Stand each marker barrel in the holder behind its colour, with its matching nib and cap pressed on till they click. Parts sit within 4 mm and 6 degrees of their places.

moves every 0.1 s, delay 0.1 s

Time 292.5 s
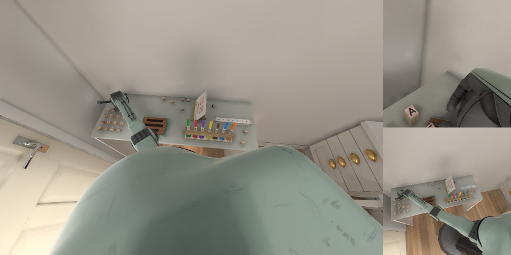C561 R364689400462592492474497597009t522537628i524577630m508552590r487549580e449632308 E467562

R501487500t498499500
R500481500t501500500
R500481500
R500485500t502500500
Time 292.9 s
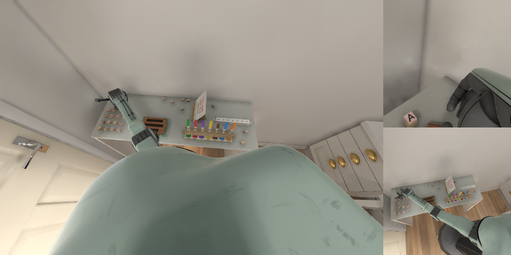C561 R364683400462592493474497596010t521536629i524577630m508552590r487549580e450633307 E467562

R500490500
hold
hold
hold
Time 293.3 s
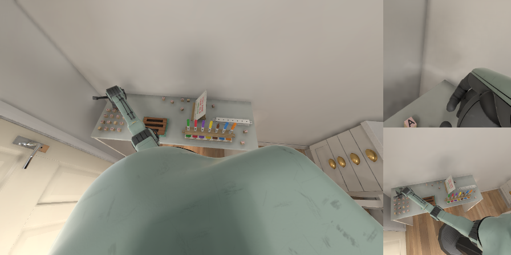C561 R364680400462592492474497596010t522536629i524577630m508552590r487549580e450633307 E467562

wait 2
R499500500
hold
R500499499
hold
R500500500
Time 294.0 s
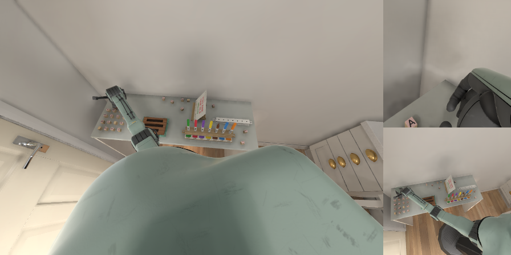C561 R364679400462592492474497596010t522536629i524577630m508552590r487549580e450632307 E467562

hold
Rt500498504i499503505
Rt501490513i497518516
Rt501472520i496536519
Rt499460514i498540510
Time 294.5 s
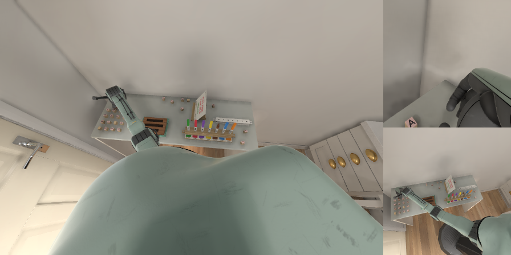C561 R364680400462592492474497596017t523532635i522584639m508552590r487549580e450632307 E467562

Rt499467505i500524501
Rt497480498i500509498
Ri500503499
hold
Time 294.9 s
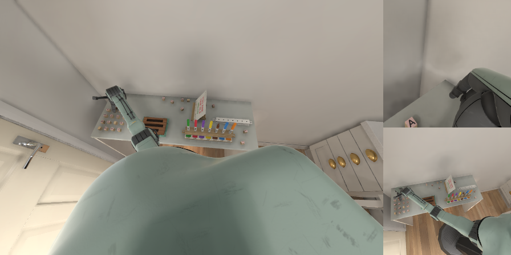C561 R364680400462592492474497596078t521491648i520622649m508552590r487549580e450632307 E467562

Rt499499500
Rt500499500i500501500
hold
Rt500504501i500499500
Rt500509501i500497501
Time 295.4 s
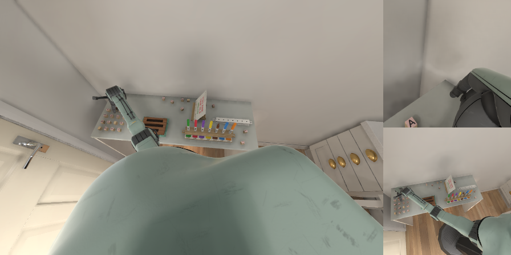C561 R364680400462592492474497596082t520487647i520624649m508552590r487549580e450632307 E467562

R500500500500499500500t500512501i500495501
R500500500501498499500t500512500i500494500
R500499500501498499500t500511500i500492500
R499499499501497499500t500510500i500493499
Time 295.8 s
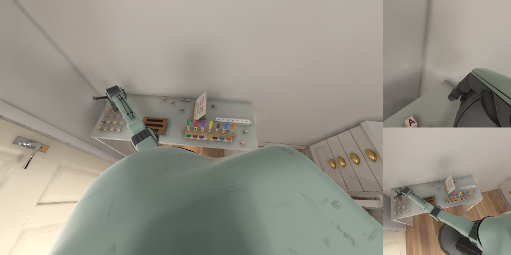C561 R364680400463592492472497596063t520502648i520614651m508552590r487549580e450632308 E467562

R500499500502496498500t500510500i500493499
R500500500502496498500t500511500i500492499
R499500500502495498500t500511500i500490500
R499499499502494498500t500510500i500490500
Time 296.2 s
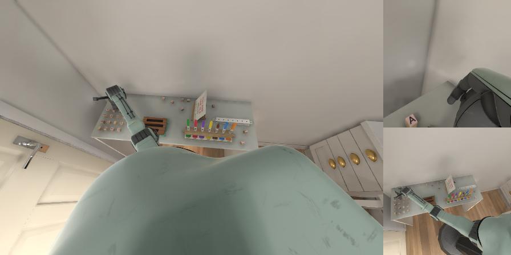C561 R364680400465594493466495594044t520515649i520604650m508552590r487549580e449632308 E467562

R499499499502494498500t500509500i500489500
R499500499502494497500t500508500i500490500
R499499499503493497500t500508500i500490500
R499499499503492497500t500508500i500490500
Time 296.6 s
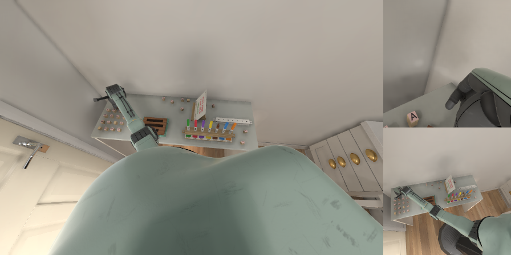C561 R363679399470595493457493590026t520526649i520590650m508552590r487549580e449631309 E467562

R500500500503492497500t500509500i501489500
R500500500503492497500t500509500i501489500
R499499499503492497500t500510500i501489500
R498499499503492497500t500506500i501492500
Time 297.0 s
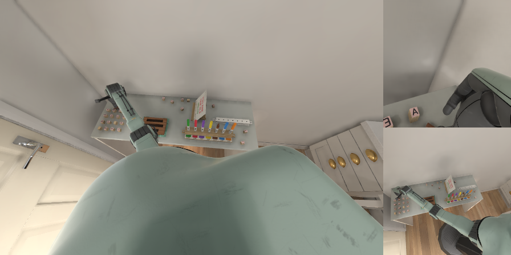C561 R364679399475597494446491584009t520537649i521577650m508552590r487549580e449629310 E467562

R499499498503492497500t500503499i500496499m500500499r500500499
R499499499503492496500t500499500i500499500m500501500
R499499499503492496500t500502500i500497500
R499499499503492497500t500502500i500498500m500500499
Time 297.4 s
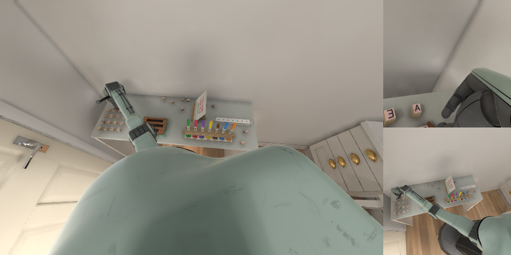C561 R363679399481598496436491576002t520541648i521571650m508553590r487549579e448628312 E467562

R499500499503492497500t500499500i500501500m500499500r500500501
R499499499503492497500t500501500i500499500
R499499499503492497500t500504499i500497499m500500499r500500499
R500500499503493497500t500509498i501491498m500500496r500500496
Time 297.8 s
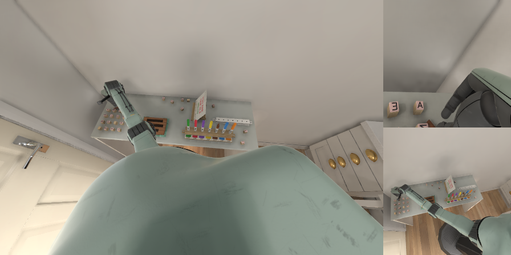C561 R363679399486599499426491567000t520542648i522569650m508552590r487549580e447626313 E467562

R500500499502494498500t500500501i500500501m500500501r500499500
R499500499502494498500t500499500i500501500m500500501r500500501
R499500499502494498500t500497501i500503501m500500502r500500502
R499499499502495498500
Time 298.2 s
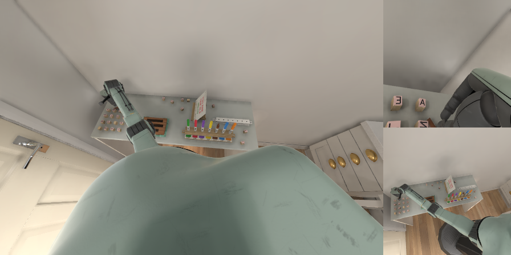C561 R363679398490599502420491559000t520545648i522567649m508552589r487548579e446625314 E467562

R500499500502496498500
R500500500501496498500
R500500499501497499500
R500500500501498499500
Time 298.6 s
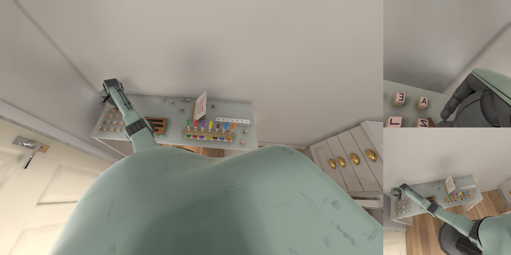C561 R363679398493600503416492554000t520544649i522568650m508552589r487548579e446623315 E467562

hold
R500499500500499500500
hold
R500500500
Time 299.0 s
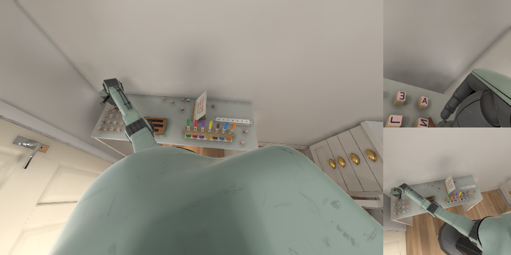C561 R363679398493600504415492552000t520544649i522568650m508552589r487548579e446623315 E467562

hold
hold
R499503500
R499509500
R499512500
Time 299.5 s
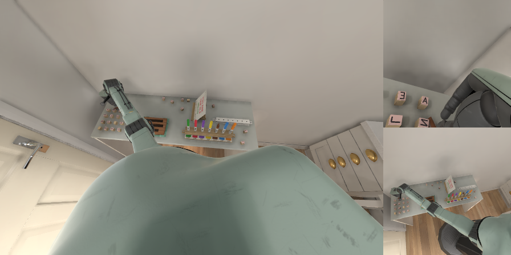C561 R363680398493600504415492552000t520544649i522568650m508552589r487548579e446623315 E467562

R500512500
R500510500
R500509500
R500507500
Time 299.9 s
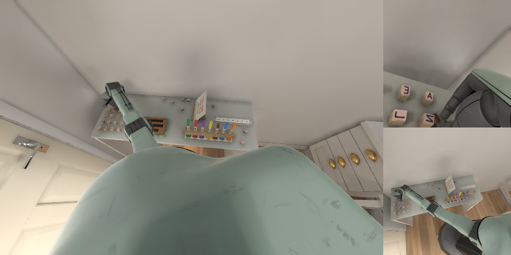C561 R362685398493600503415492552000t520544649i522568650m508552589r487548579e445622315 E467562

R500505500
R500503500
hold
hold
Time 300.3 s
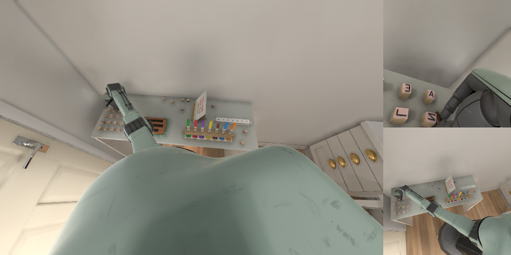C561 R362686398493600504415492552000t520544649i522568650m508552589r487548579e445621316 E467562

R501502502i499500500
R503502504t499500500
R505502507
R507502508
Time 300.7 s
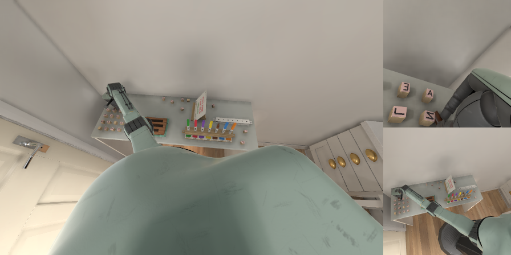C561 R363686399493600504415492552000t520544649i522568650m508552589r487548579e445621316 E467562

R509502509
R510501509
R511501510
R512501510
